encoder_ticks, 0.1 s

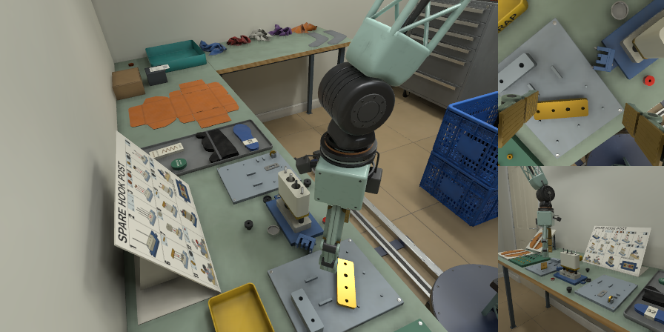R joints 12 38 112 -2 31 35, 713 -156 107, -3 -2 -100, -71 -71 3, 128. Torso joints 152. Base. Camera 998 182 647, -23 -76 -61, -93 35 -8
2188,2483,3322,2021,2404,2443,128,152,0,0,2048

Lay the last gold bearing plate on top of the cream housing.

2167,2502,3335,2064,2377,2333,128,152,0,0,2048
